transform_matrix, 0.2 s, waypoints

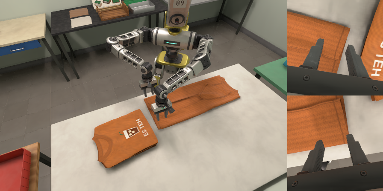R 439 -69 91, 13 12 -98, 65 -76 0, 42. L 596 63 91, 13 11 -99, 64 -77 0, 42. Base. Camera 1086 143 912, -59 -23 -78, -32 95 -4
right matrix: 0.748 0.650 0.132 0.439 0.639 -0.760 0.117 -0.069 0.176 -0.003 -0.984 0.091; gripper: 0.042
left matrix: 0.754 0.644 0.130 0.596 0.635 -0.765 0.107 0.063 0.169 0.002 -0.986 0.091; gripper: 0.042
base: 0.000 0.000 0.000

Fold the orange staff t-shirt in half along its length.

right matrix: 0.750 0.649 0.132 0.439 0.638 -0.761 0.116 -0.069 0.176 -0.003 -0.984 0.090
left matrix: 0.754 0.644 0.131 0.596 0.635 -0.765 0.107 0.063 0.169 0.002 -0.986 0.089
